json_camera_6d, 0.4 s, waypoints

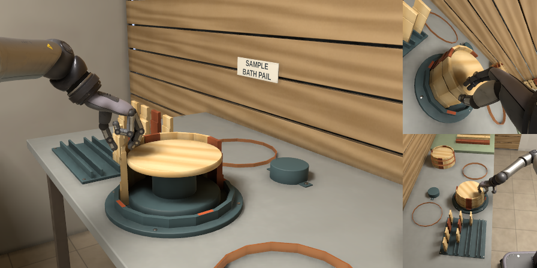R -154 19 809, 7 95 31, 98 -12 17, 19, tips 12 24 105, 20 55 105, 6 55 105, -8 34 52. Base. Camera 380, 0 -96 -29
{"arm": {"position": [-0.154, 0.019, 0.809], "rotation": [-0.195, -0.296, 0.935, 0.978, -0.123, 0.166], "gripper": 0.019, "thumb": [0.012, 0.024, 0.105], "index": [0.020, 0.055, 0.105], "middle": [0.006, 0.055, 0.105], "ring": [-0.008, 0.034, 0.052]}, "base": [0.000, 0.000, 0.000]}

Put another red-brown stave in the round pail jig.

{"arm": {"position": [-0.167, -0.044, 0.955], "rotation": [-0.393, -0.271, 0.879, 0.917, -0.183, 0.354], "gripper": 0.019, "thumb": [0.012, 0.023, 0.105], "index": [0.020, 0.055, 0.105], "middle": [0.006, 0.055, 0.105], "ring": [-0.008, 0.034, 0.055]}, "base": [0.000, 0.000, 0.000]}
